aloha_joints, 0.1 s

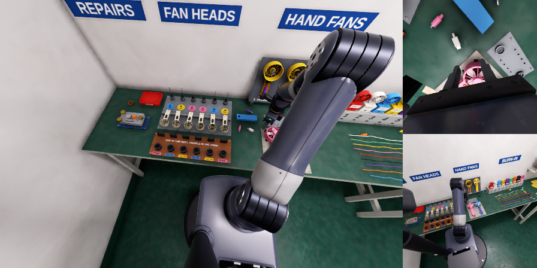R joints 17 44 92 -1 44 -78, 481 -133 83, -1 -1 -100, 88 -48 -1, 47. Torso joints 535. Base. Camera 7 160 743, 49 6 -87, 11 -99 0
[0.302, 0.774, 1.607, -0.013, 0.768, -1.360, 0.43, 0.535, 0.000, 0.000, 0.000]

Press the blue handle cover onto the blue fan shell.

[0.194, 0.833, 1.489, 0.002, 0.822, -1.515, 0.43, 0.535, 0.000, 0.000, 0.000]
